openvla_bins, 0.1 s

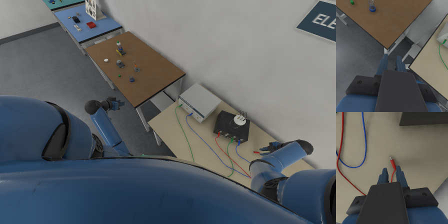R 665 282 785, -17 44 88, 28 -84 47, 24. L -324 -64 771, 20 -19 96, 95 26 -15, 24. Base. Camera 882, 0 -49 -87

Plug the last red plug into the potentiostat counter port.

128 128 130 128 126 126 66 128 128 128 128 128 128 66 128 128 128
